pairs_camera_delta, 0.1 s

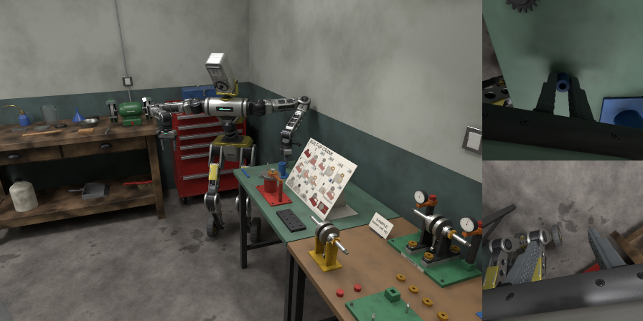R -465 -79 2075, 2 92 38, -97 -7 22, 70. L 293 27 2078, 2 92 39, 5 39 -92, 18. Base. Camera 850, -2 -92 -39

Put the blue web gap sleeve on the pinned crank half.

L: position x=+0 y=-3 z=-1 grip=-5 | base forward=+0 left=+0 turn_left=+0.0
